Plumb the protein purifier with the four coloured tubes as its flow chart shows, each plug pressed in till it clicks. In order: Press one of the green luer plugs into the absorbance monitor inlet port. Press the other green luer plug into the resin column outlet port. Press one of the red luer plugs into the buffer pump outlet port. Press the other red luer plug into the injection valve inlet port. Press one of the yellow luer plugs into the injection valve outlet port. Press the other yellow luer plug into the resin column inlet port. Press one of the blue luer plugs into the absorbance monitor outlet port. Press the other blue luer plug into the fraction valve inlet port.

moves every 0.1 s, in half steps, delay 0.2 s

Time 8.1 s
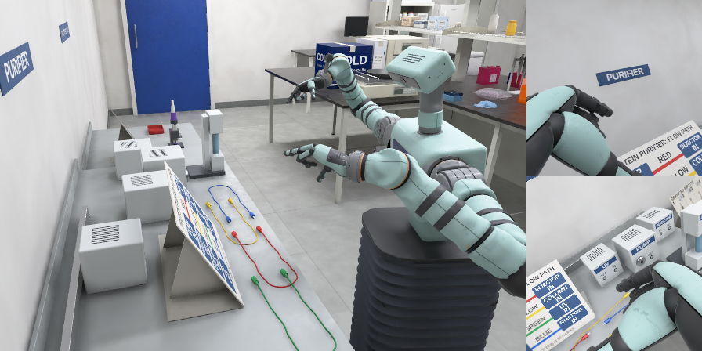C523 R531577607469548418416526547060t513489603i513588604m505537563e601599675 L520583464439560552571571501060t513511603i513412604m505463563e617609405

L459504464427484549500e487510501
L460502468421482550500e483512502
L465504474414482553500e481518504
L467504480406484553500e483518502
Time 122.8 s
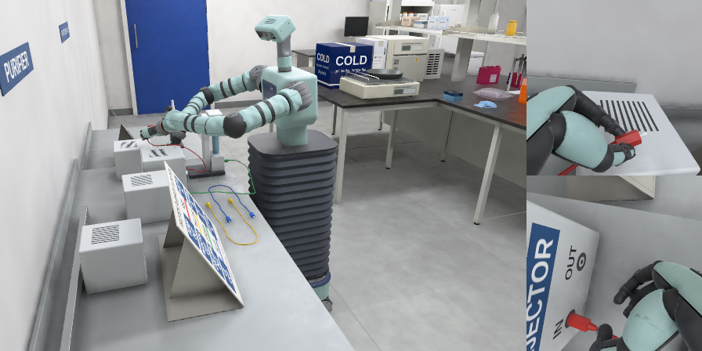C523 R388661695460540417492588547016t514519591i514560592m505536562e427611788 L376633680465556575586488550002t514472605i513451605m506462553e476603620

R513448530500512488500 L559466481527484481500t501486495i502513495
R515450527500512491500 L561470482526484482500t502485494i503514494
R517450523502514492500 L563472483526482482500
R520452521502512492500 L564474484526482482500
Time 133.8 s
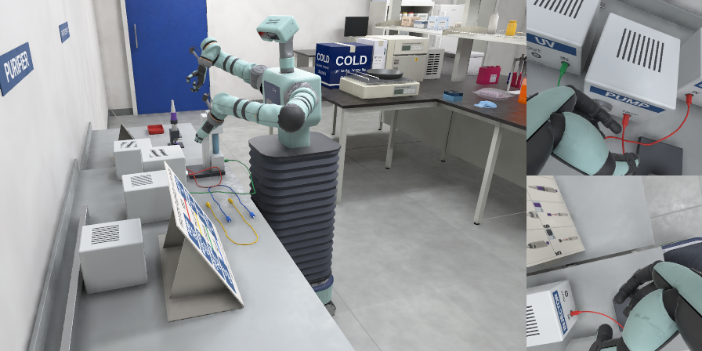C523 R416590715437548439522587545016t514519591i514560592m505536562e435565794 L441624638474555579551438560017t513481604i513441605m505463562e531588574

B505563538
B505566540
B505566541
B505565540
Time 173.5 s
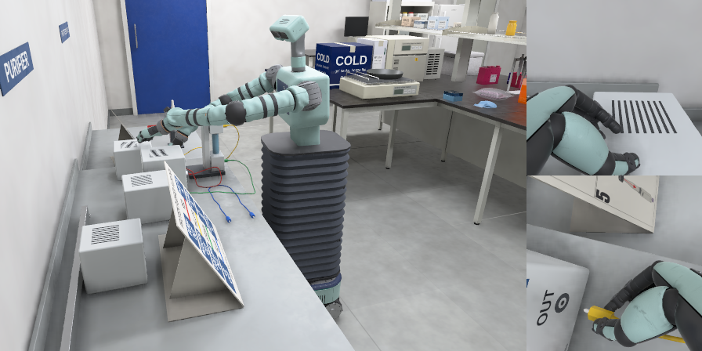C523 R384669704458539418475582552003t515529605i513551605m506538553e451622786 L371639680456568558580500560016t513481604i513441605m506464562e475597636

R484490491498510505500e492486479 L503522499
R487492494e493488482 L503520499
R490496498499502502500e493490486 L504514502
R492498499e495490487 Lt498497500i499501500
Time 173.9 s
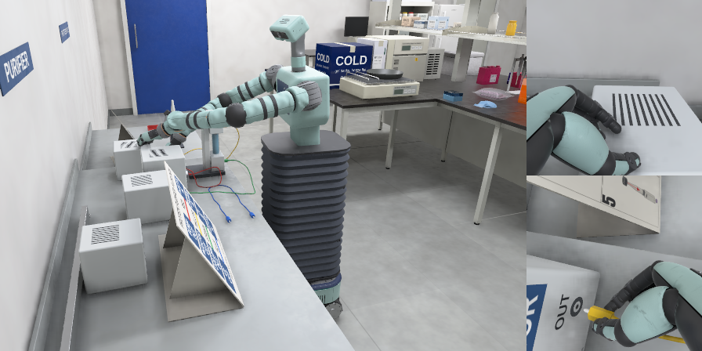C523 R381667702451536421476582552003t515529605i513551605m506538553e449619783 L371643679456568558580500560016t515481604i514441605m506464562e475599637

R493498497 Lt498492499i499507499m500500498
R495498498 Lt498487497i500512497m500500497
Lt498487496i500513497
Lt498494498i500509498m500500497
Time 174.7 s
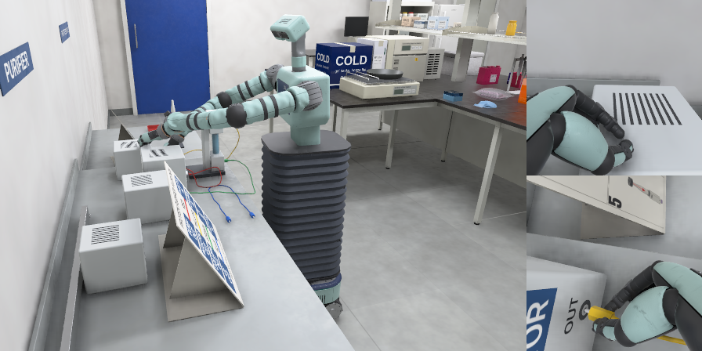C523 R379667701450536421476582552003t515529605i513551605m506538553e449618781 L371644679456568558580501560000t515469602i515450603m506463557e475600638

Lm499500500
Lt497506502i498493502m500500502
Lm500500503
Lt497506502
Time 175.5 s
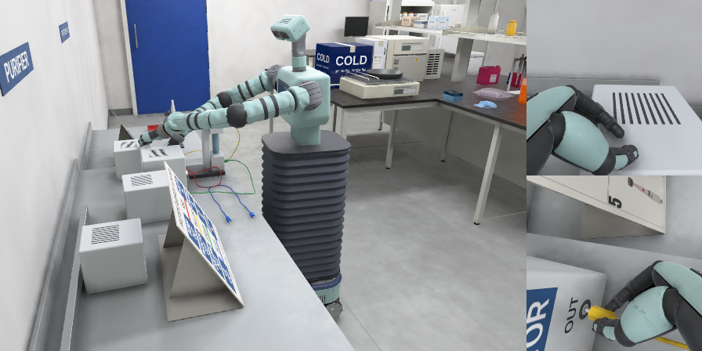C523 R379667701450536421476582552002t515529605i513551605m506538553e449618781 L371643679456568558580500560006t516475604i514449604m506464559e475600638

Rt501506498
Rt502511496i502489496m500500501
R496500500t502517494i503484494
R494500499m499500500
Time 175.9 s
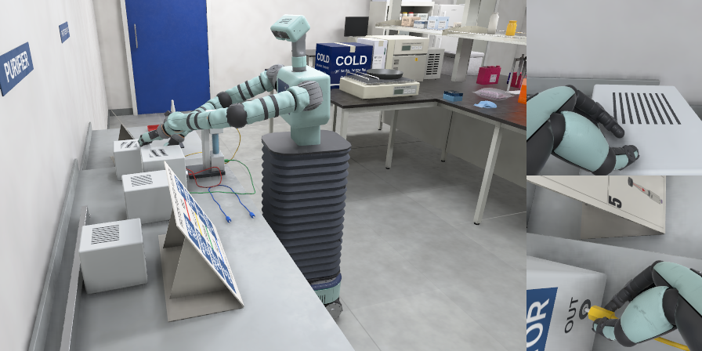C523 R379667701450536421476582552002t515530604i513551605m506538554e449618781 L371643679456568558580500560006t516475604i514449604m506464560e475600638

R493498497t501516494i502483494m500500499 Lm500500501
R489498495t502520491i503480491
R487498494t503523489i504476489
R485496493t504527487i506473486
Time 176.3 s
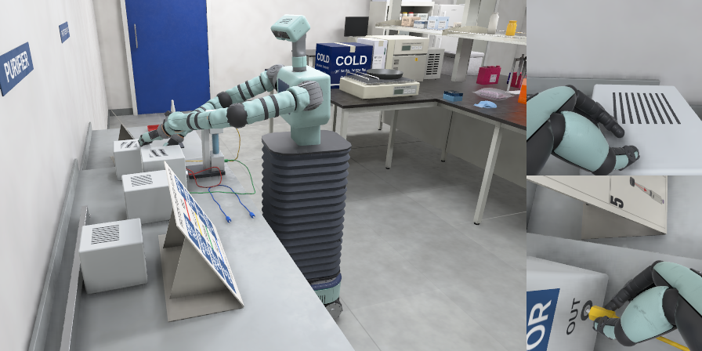C523 R378667701450536421476582552001t514531604i513550605m506538553e449618780 L371643680456568558580500560007t516476604i514448604m506464561e475600638

R485496493t505529484i507470483
R485496493t505532481i507467480 Lt497504500
Ri508467479
hold
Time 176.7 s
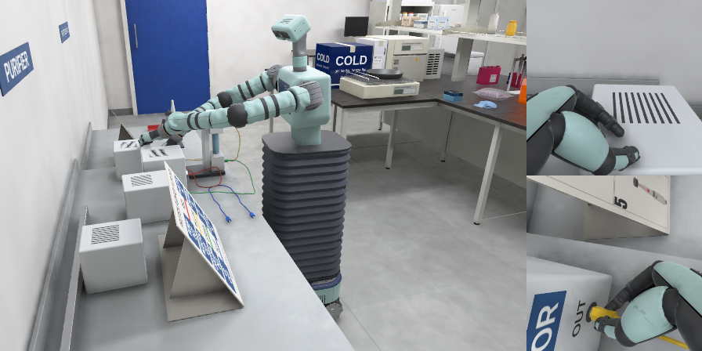C523 R377667701450536421476582552000t515532604i513550605m506538553e448617778 L372643680456568558580500560008t516476604i514448604m506464561e475600638

hold
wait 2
R502496501
R510496502
R508496501500500500500
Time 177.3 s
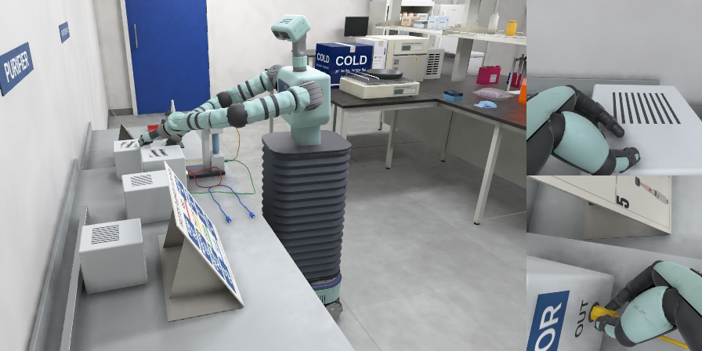C523 R377667701450536421476582552000t515532604i513550605m506538553e448617778 L371643679456568558580500560009t516478604i514448604m506464561e475600638

hold
hold
Rt501524488i506473486
Rt500509497i502490497
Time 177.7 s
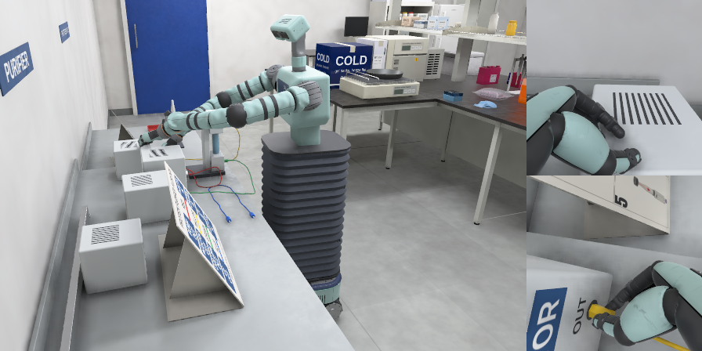C523 R377667700450536421476582553000t518532603i513550605m506538553e448617779 L371643679456568559580500560010t516479604i515450604m506464561e475599637

Rt499499500i500501500
Rt499499500i500501500
R503498503t500498500i500501500
Rt500498500i500501500
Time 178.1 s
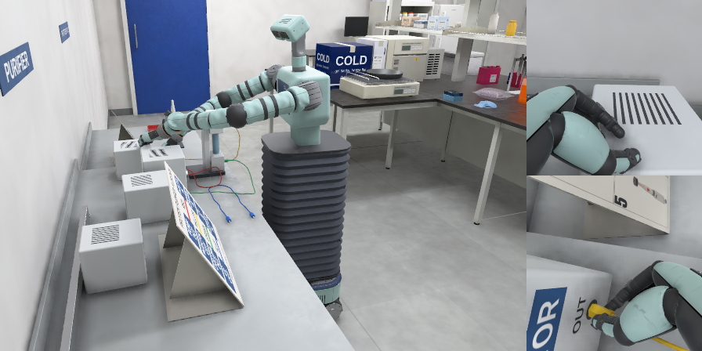C523 R378667700450536421476582553002t518531604i513552605m506538553e448617779 L371643679456568559580500560009t516478604i515449604m506464561e475599637

Rt500497500i500502500
Ri500502499
hold
Rt499497500m500500501
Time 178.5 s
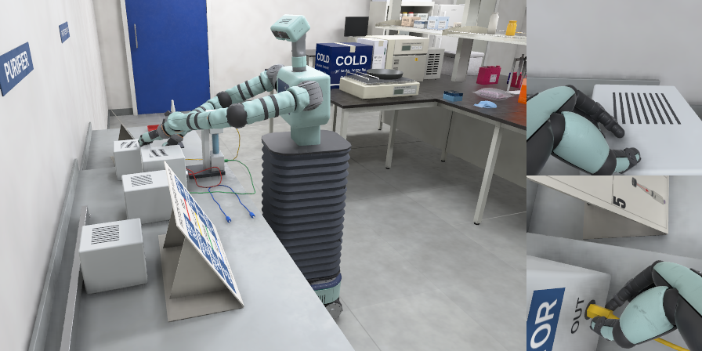C523 R378667701450536421476582552005t518528604i513555606m506538553e448617780 L371643679456568558580500560009t516478604i515449604m506464561e475600638

R503498503t497494500i500503500m500499505 L501506503
R513492515t497493501i500504501m500500505 L501494503
R526484531t497494501m499500505 L502476501
R532464545503494499500t498497500m499500505 L507454499502502501500
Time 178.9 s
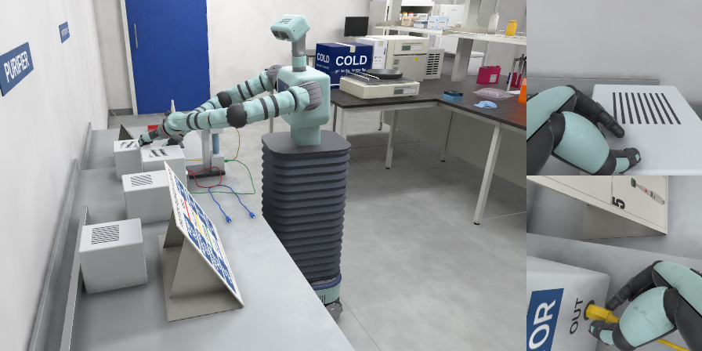C523 R379666702450536421476582553012t516523604i513557605m506537557e448617782 L371643679456568558580500560011t515479604i514446605m506463561e475599637

R533442554507486499500t498498500 L517438497506506501500t499501500i499498500m500500501
R525420553509478500500 L526436490508508501500t499501500i499498500
R515408546510470502500 L533440486510510502500
R513406539511466505500m500500501 L537450486511514505500
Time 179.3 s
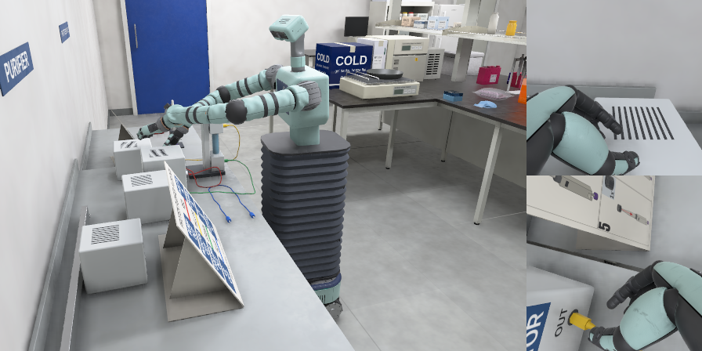C523 R385655713457540419472579554016t513520604i513559606m505537561e448609798 L373632678458566562582498558015t513480604i513442605m506464562e477593631

R517410531511466509500 L542458490510514507500
R522414525509468515500 L545462492508514506500
R525418522505468518500 L547464493508514508500
R528422521504470520500 L548462495506512511500
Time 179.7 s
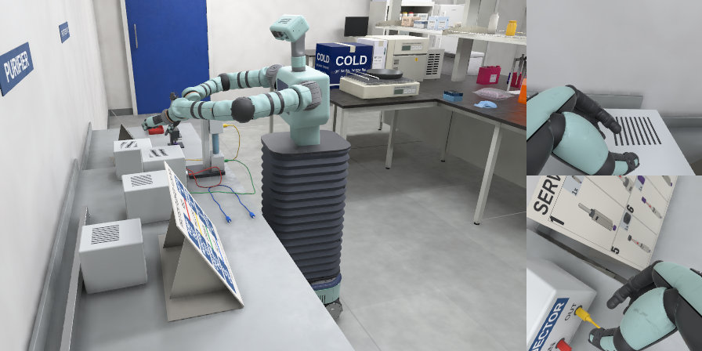C523 R389637720474544414453572551016t513519604i513559606m505537562e448596810 L382622676461560570587498549016t513480604i513441605m506463562e484589620

R528422521503470523500 L548462495506510511500
R530424520502470525500 L549462493506510511500
R531428518502472525500 L551460494506510511500
R535426515502474525500 L551456494504508511500
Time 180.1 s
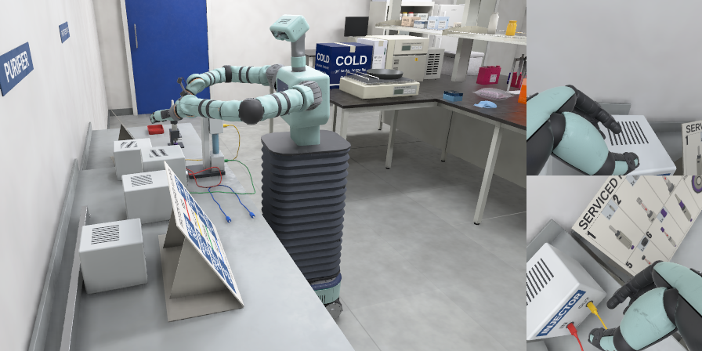C523 R395620725487543411431561540016t513519604i513559606m505537562e453588820 L392614675462553575590504543016t513480604i513441605m506463562e492589611

R539422515502476525500 L550454496503508508500
R539422515503480523500 L547452497501506507500
R536426514503484523500 L543450497501504507500
R530436511503486519500 L535458500502504505500
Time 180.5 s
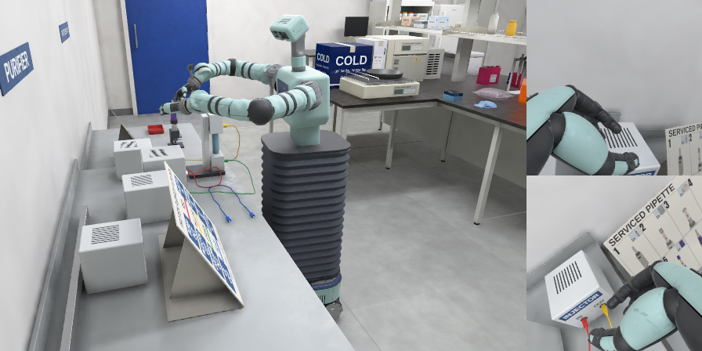C523 R403604729494544410415545528016t513519604i513559606m505537562e459580828 L402604674462549578592509539016t513480604i513441605m506463562e500586604

R523450508501490513500 L526466501
R512470503499494506500 L515480500499502502500
R504490502
R502498501
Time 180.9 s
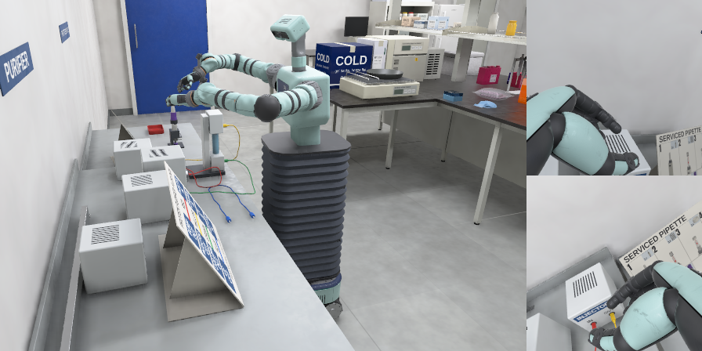C523 R408593730496544410409535522016t513519604i513559606m505537562e463576831 L408597674462548579592512537016t513480604i513441605m506463562e504583601

hold
hold
hold
hold
R504498500
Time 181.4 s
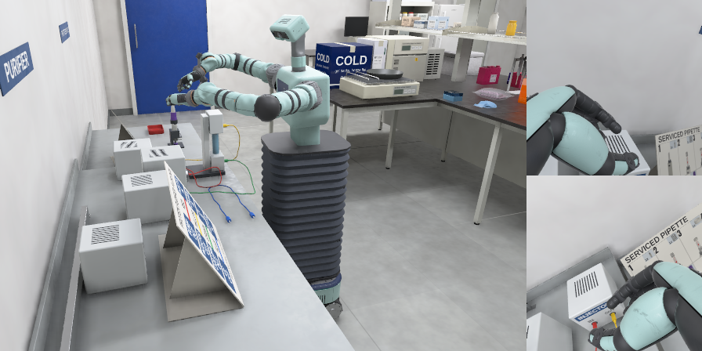C523 R408593730496544410409536521016t513519604i513559606m505537562e463576831 L408597674462548579592512537016t513480604i513441605m506463562e504583601

hold
hold
hold
L503496499 B500504500
B499511499
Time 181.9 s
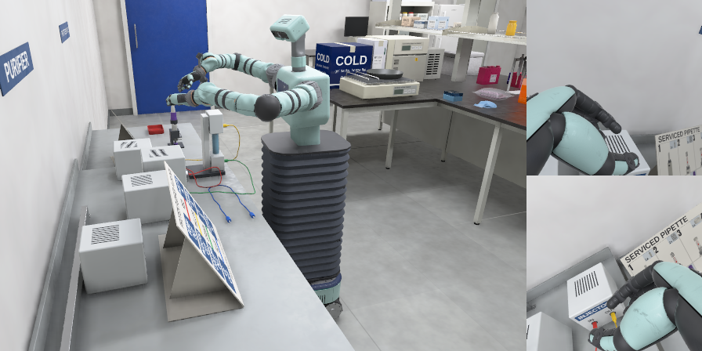C523 R408594730496544410409536521016t513519604i513559606m505537562e463576831 L408597674462548579592512537016t513480604i513441605m506463562e504583601

B499518498
B498525497
B498533497
B497540496
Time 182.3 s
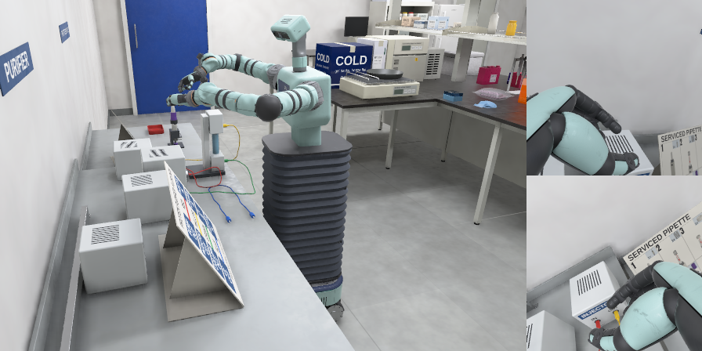C523 R410594725496544410409536522016t513519604i513559606m505537562e465576824 L409597668463548579592512536016t513480604i513441605m506463562e506583594

B497545495
B497551495
B496556495
B496560494
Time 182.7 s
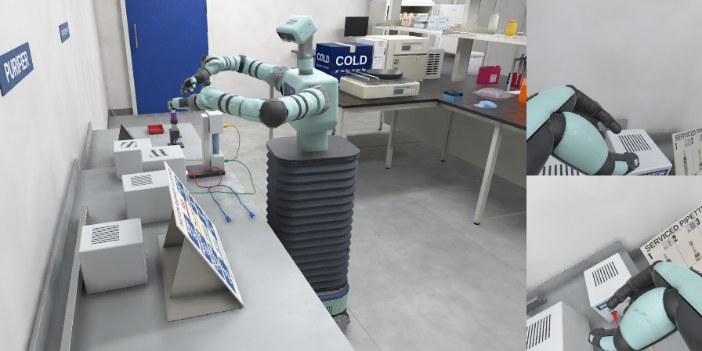C523 R416594707495544410409536523016t513519604i513559606m505537562e473576807 L414597650464548580593512535016t513480604i513441605m506463562e509583576

B496563493
B496566493
B495569493
B495570493
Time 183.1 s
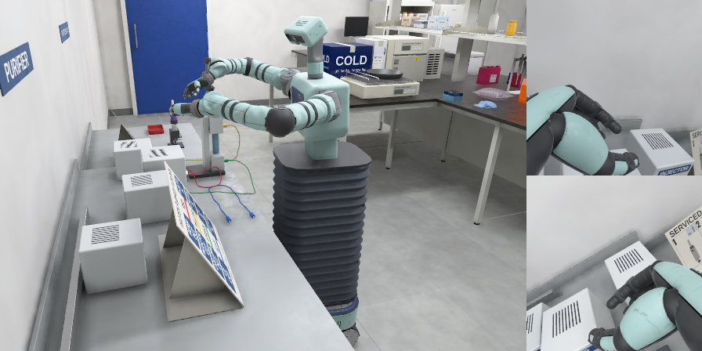C523 R424594683493544410410536525016t513519604i513559606m505537562e483576781 L421597626465548580594512533016t513480604i513441605m506463562e514583550

B496570493
B496570493
B495569493
B495566494
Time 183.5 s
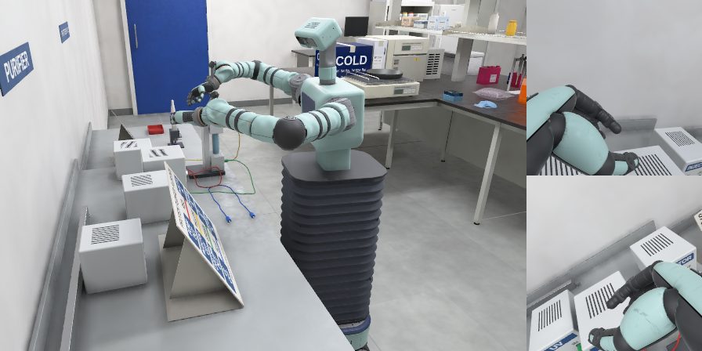C523 R432594655491544411410536527016t513519604i513559606m505537562e493576753 L428597598467548581594512531016t513480604i513441605m506463562e520583521

B496563494
B496559494
B496555494
B497550495
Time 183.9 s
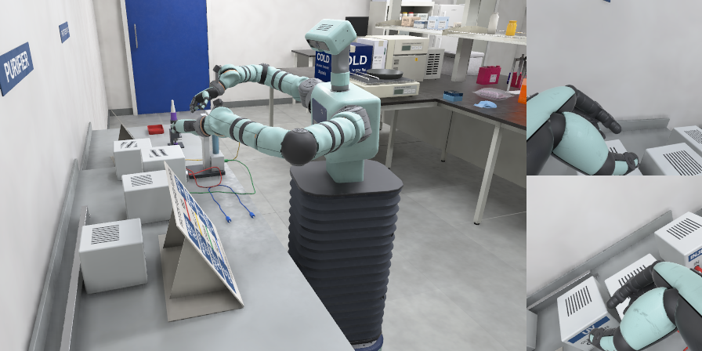C523 R439593630489544411411536529016t513519604i513559606m505537562e502576727 L434597573469548582595512529016t513480604i513441605m506463562e524583494

B498544496
B498538496
B498531497
B498524498
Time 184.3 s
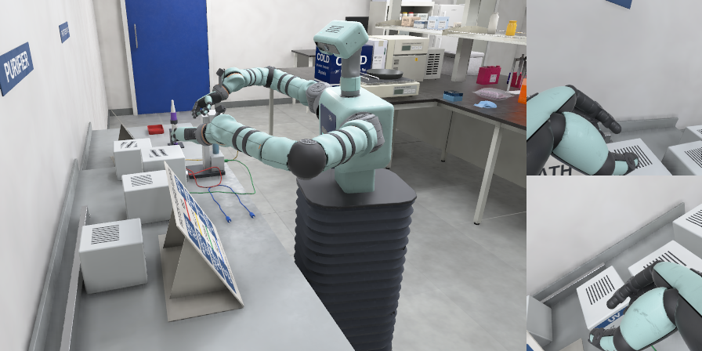C523 R443594612488544411411536530016t513519604i513559606m505537562e507576708 L437597555470548582595512528016t513480604i513441605m506463562e526583475

B498517498
B499509499
hold
hold
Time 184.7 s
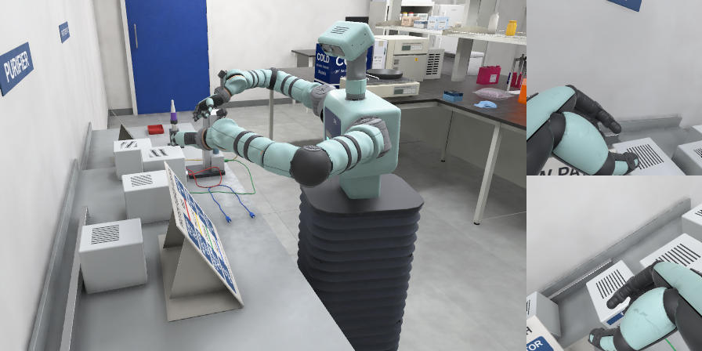C523 R446593605487544411412535530016t513519604i513559606m505537562e510576701 L439597548470548583595512527016t513480604i513441605m506463562e527583468

hold
hold
hold
hold
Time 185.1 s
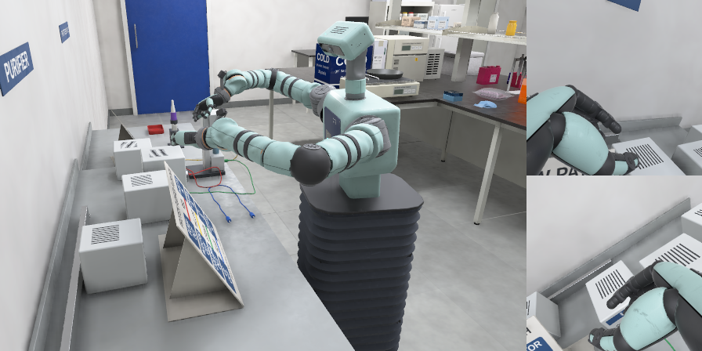C523 R445594606487544411412536530016t513519604i513559606m505537562e510576701 L439597550470548582595512527016t513480604i513441605m506463562e527583468

hold
hold
hold
R504526493503494503500
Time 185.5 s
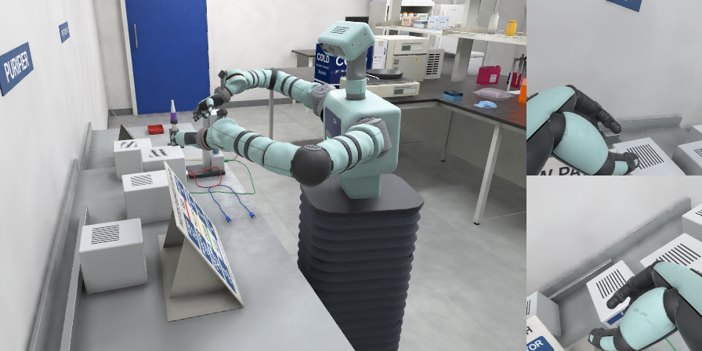C523 R445594606487544411412536530016t513519604i513559606m505537562e510576701 L439597549470548582595512527016t513480604i513441605m506463562e527583468

R506558481504486508500
R509578473507480511500
R513588473508478513500
R517592474510474514500
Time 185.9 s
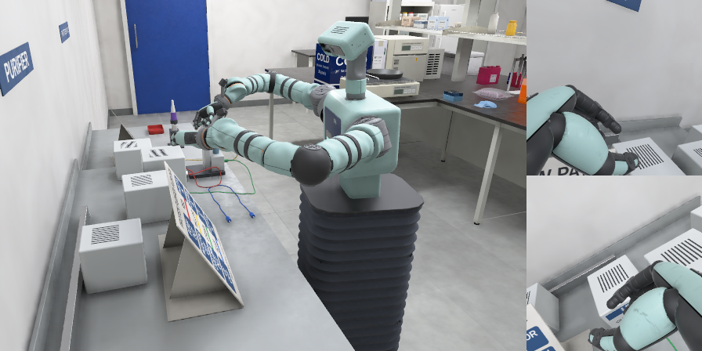C523 R446605602494547412407530523016t513519604i513559606m505537562e508582700 L439597549470548582595512527016t513480604i513441605m506463562e527583468

R523592476510470514500
R527590477510470516500
R528590478511470516500
R530590478512470515500
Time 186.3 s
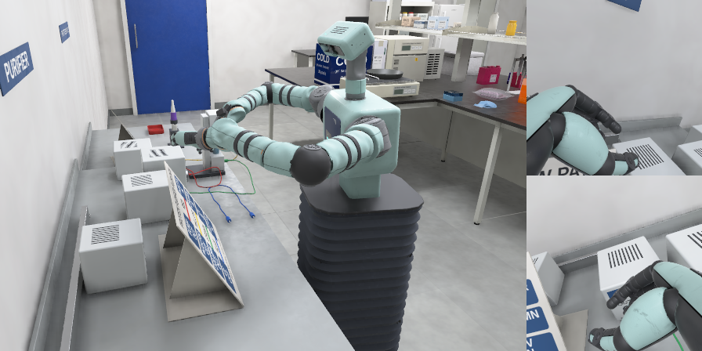C523 R451626597507553415402519504016t513519604i513559606m505537562e506593698 L439597549470548582595512527016t513480604i513441605m506463562e527583468

R530588478512470515500
R529584482514470515500
R532580485515472513500e484514478
R530568487515474513500e484510478
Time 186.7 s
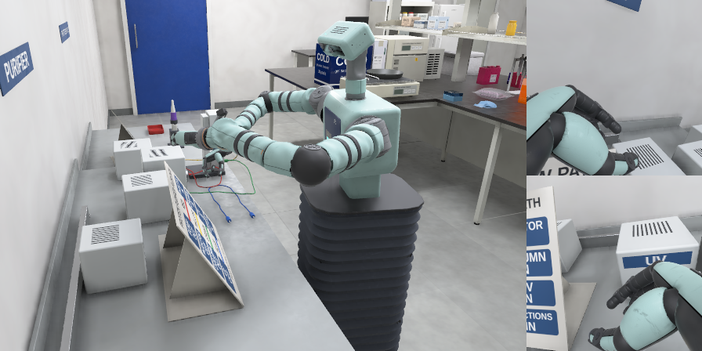C523 R457647592519562424402508482016t513519604i513559606m505537562e504601694 L439597549470548582595512527016t513480604i513441605m506463562e527583468

R527558490515478511500e486512479
R521548492511482510500e487510481
R516534495510486508500
R511518497
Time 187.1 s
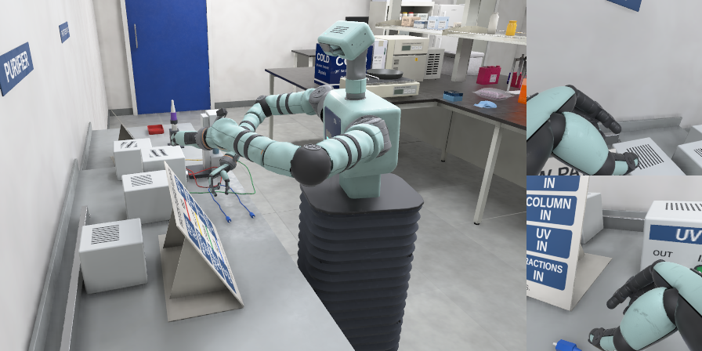C523 R462660590525571434406502467016t513519604i513559606m505537562e502603691 L439597549470548582595512527016t513480604i513441605m506463562e527583468

hold
hold
R503496499499500502500
hold
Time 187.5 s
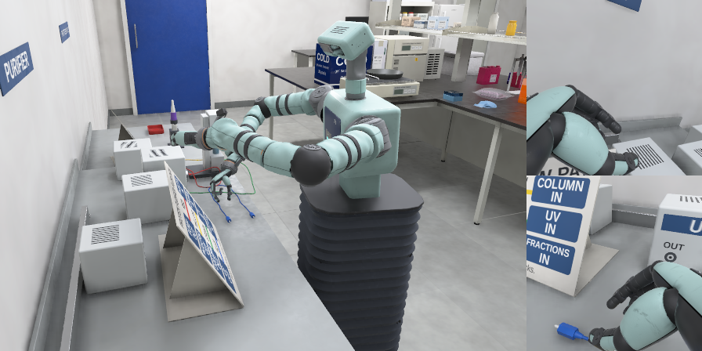C523 R464664590526574438407501463016t513519604i513559606m505537562e501604689 L439597549470548582595512527016t513480604i513441605m506463562e527583468

R502496501
R503500499
R509512486
R516526472
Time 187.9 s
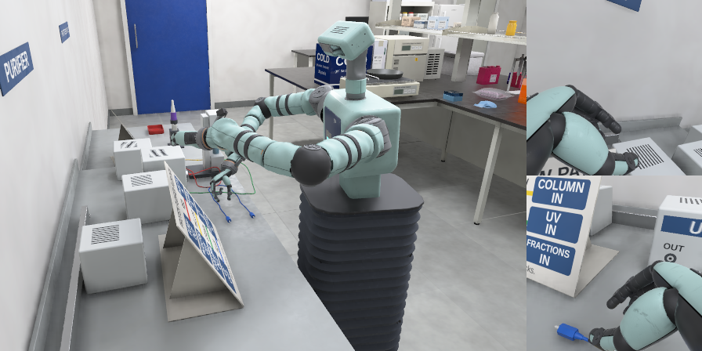C523 R464664590526574437407501463016t513519604i513559606m505537562e501605689 L439597549470548582595512527016t513480604i513441605m506463562e527583468

R518534464
R518536464500500500500
R514532471
R511528478502500501500
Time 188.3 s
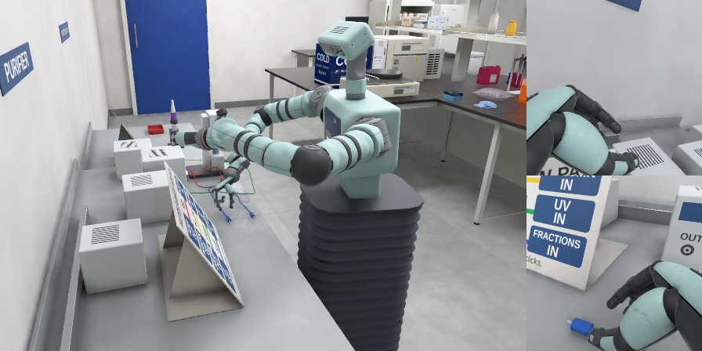C523 R467672582526573437407501462016t513519604i513559606m505537562e501615684 L439597549470548582595512527016t513480604i513441605m506463562e527583468

R509522484e505530485
R508516490500500500500e508526490
R505508497e506514496
hold
